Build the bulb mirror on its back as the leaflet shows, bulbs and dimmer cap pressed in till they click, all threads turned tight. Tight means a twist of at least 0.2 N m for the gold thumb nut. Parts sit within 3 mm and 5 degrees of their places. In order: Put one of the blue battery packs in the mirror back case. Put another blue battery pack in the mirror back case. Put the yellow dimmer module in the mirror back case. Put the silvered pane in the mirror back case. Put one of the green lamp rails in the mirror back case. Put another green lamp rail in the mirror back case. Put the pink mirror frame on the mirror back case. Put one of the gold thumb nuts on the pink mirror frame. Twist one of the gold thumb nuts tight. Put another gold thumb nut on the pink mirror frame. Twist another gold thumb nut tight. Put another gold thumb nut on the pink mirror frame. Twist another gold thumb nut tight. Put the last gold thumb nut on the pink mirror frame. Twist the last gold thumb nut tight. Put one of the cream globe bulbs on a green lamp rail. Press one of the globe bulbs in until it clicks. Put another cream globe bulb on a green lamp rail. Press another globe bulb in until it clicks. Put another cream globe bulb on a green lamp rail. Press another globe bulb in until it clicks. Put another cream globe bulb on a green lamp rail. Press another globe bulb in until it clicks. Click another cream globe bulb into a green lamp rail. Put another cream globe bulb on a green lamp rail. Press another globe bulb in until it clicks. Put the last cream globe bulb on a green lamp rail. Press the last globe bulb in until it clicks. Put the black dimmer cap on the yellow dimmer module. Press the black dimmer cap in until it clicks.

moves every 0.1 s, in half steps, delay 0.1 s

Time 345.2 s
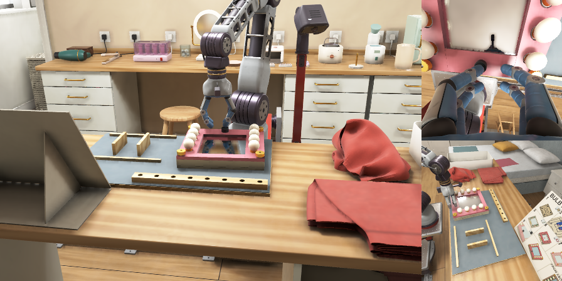C522 R503613564501600499400501498029t519479645i518524647m482523647r482477647e548514640

R500476500t500481502i500508500m500509500r500491500
R500460500t500488500i500506500r500494500
R500434500t500500499
R500406500t500505499
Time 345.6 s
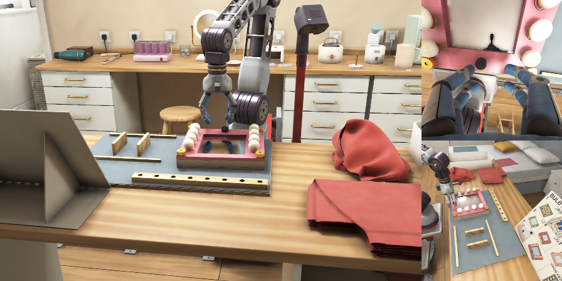C522 R503608564500600500400500498054t519461648i518532647m482532647r482468647e549515642

R500398500
R500408500t500503499
R500434500
R500462500
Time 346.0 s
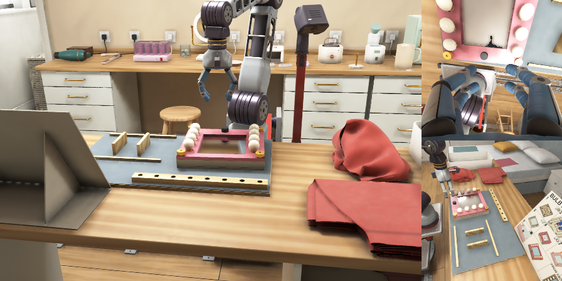C522 R503586564499600500400499498050t519466647i518533647m482533647r482467647e551517646

R501482498
R501492498
R500498500
hold
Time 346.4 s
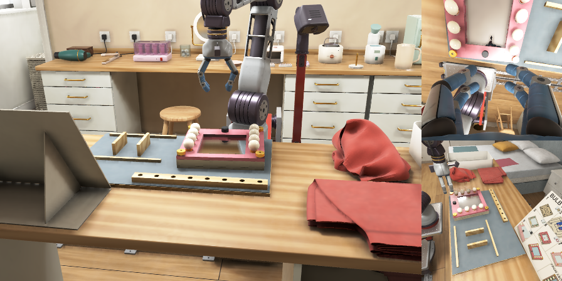C522 R503582564499600500400499498050t519467646i518533647m482533647r482467647e551517646

R500500500
hold
hold
hold
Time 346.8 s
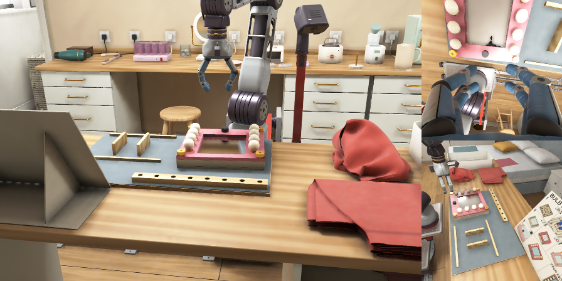C522 R503582564499600500400499498050t519467646i518533647m482533647r482467647e551517646

hold
hold
hold
hold
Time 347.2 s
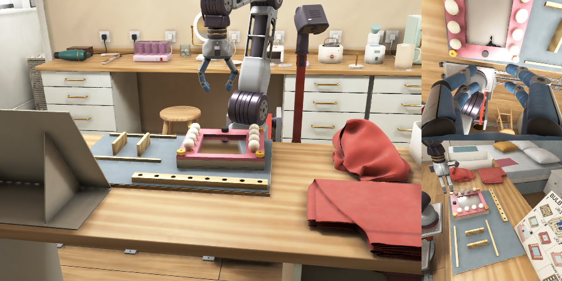C522 R503582564499600500400499498050t519467646i518533647m482533647r482467647e551517646

done
